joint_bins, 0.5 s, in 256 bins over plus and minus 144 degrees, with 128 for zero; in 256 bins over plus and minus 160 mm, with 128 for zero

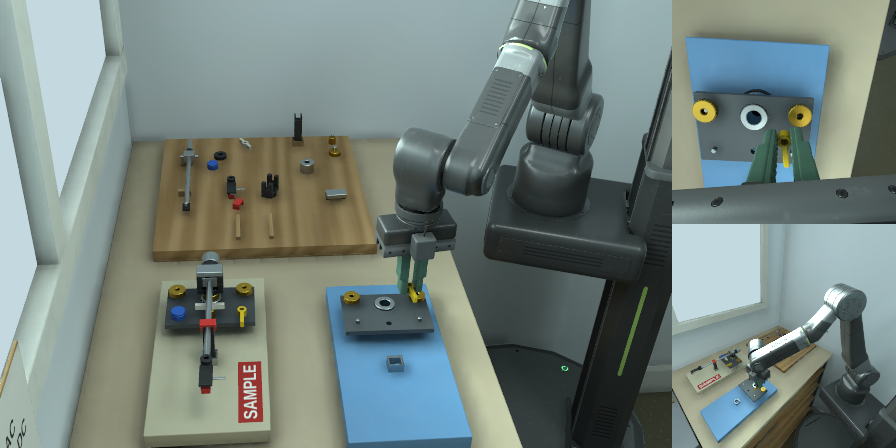R joints -74 40 82 0 59 136, 269 477 100, 0 -1 -100, -89 -47 0, 13. Torso joints 462. Base. Camera 162 1512 888, 18 -81 -55, -97 -24 4

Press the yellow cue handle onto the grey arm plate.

125 129 125 128 130 137 1 128 128 128 128
